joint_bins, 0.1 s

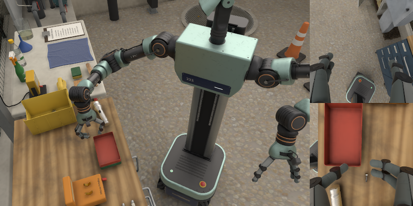R joints 7 59 103 -110 89 -127, 476 -431 925, 19 21 -96, 76 -65 1, 48, tips 0 -38 138, 12 25 131, -12 28 131. L joints 0 117 138 -98 62 -4, 433 369 1093, 41 15 -90, 49 -87 8, 126, tips 0 75 145, 12 -74 147, -12 -74 147. Torso joints 706. Camera 999 166 1948, -61 -30 -74, -43 90 -1

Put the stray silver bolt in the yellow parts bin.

132 123 124 116 141 125 68 128 129 128 128 127 128 128 128 128 128 128 128 128 128 128 255 128 128 128 128 128 128 128 128 128 128
